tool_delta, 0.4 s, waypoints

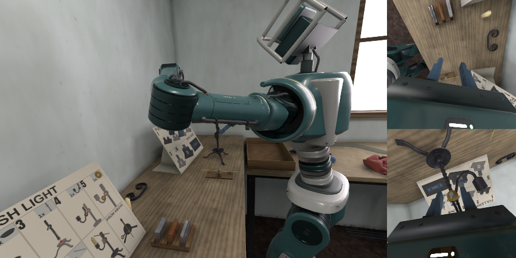R 157 313 1102, -75 65 11, -29 -18 -94, 42. L -75 176 647, 1 100 -1, -74 1 67, 40. Base. Camera 498, -2 25 97, 100 7 0

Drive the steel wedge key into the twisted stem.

R518504473500501499500 B500500500
